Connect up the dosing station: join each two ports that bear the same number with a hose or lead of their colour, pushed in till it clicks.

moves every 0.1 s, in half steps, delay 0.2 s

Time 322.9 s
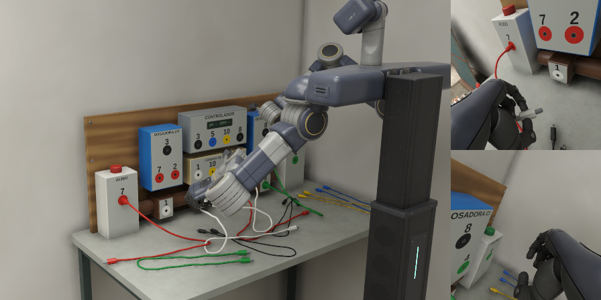C515 R560620753514583553559450564013t517527606i517567607m506543574r490540566l479539559e593548735 L476670680488593534598506520003t518467607i520442609m507455563r489457555l478458551e503625589

L453544531505446507500t503480489i503520486e508538596
L456538536503458505500t503477486i504523483e499520591
L458532540502470504500t504475484i505525481e492504583
L461522543502484504500t504472481i506526478e488492569
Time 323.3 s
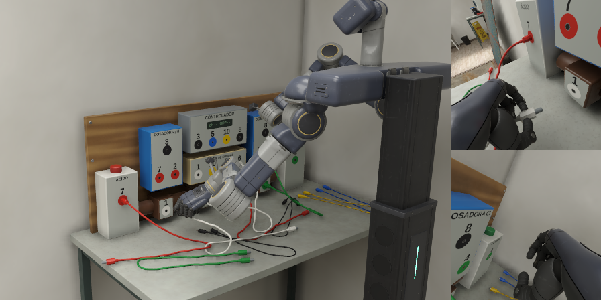C515 R560620754514583553558450564013t517527606i517567607m506543574r490540566l479539559e593548735 L464680687471591529583508556003t518466606i519443609m507455563r489457555l478458551e504633609

L466514542t504470478i507528476e487488555
L476508532e490488539
L486504520500500500500
L492500509t503472480i507527477
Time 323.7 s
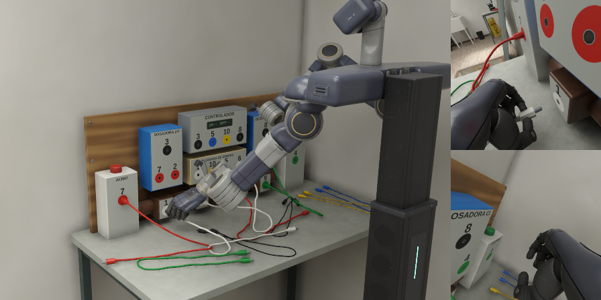C515 R560620754514583553558450564013t517527606i517567607m506543574r490540566l479539559e593548735 L456684695468591527578509562002t519466606i518442608m507455563r489457555l478458551e502632621

Lt503476484i506525481m500500499r500499499l500500499
Lt502480488i505522485m500499498r500499498l500499498
L504498498t501484491i504518488
L503498500t501486492i504516490l501500500
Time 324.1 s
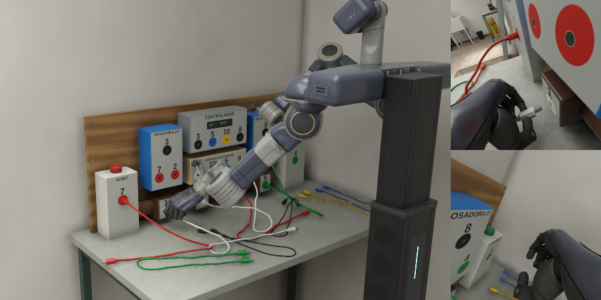C515 R560620754514583553558450564013t517527606i517567607m506543574r490540566l479539559e593548735 L455685696468591527578509562002t519466606i518442609m507455562r489456555l478458550e502631623

L498498506506504500500m500500501r500500501
L492496512510506498500
L492496509507504498500
L495496506
